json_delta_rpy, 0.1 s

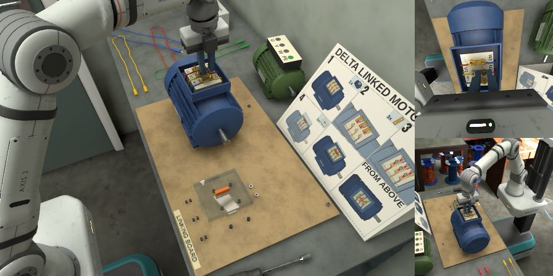R 601 298 242, 0 1 -100, 100 -1 0, 14. Base. Camera 374 -309 754, 21 59 -78, 92 -39 -5

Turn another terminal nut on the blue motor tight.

{"arm": {"rotation": {"roll": -0.1, "pitch": -0.1, "yaw": 12.3}}}
